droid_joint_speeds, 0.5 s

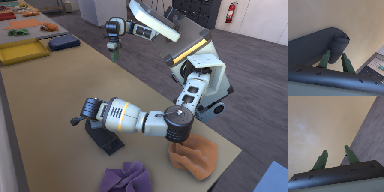R joints 134 45 -79 113 103 -103 -84, 469 -200 134, 1 0 -100, -45 -89 -1, 54. L joints 124 58 -89 87 -59 72 27, 579 280 48, 4 -58 -81, 6 -81 58, 37. Torso joints 282. Base. Camera 461 872 626, -14 -78 -61, -98 17 0

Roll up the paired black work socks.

[0.00, 0.00, 0.00, 0.00, 0.00, 0.00, 0.00, 0.51, 0.26, -0.18, -0.18, 0.09, -0.51, 0.32, 0.41, 0.56, -0.001, 0.000, 0.000, 0.000]
